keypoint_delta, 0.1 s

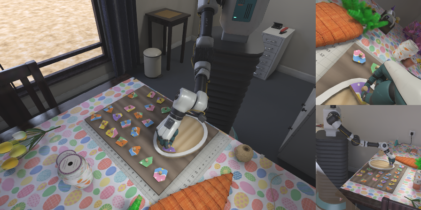R 49 662 466, 0 100 0, -69 0 -72, 1, tips 15 35 124, 16 58 126, 6 44 69, -10 41 61, -21 40 56. Base. Camera 723, 0 67 74, 100 0 0

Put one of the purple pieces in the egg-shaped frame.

R503501507492501491498499497t501505499i500495499m500500500r500499501l501500501 B500500500
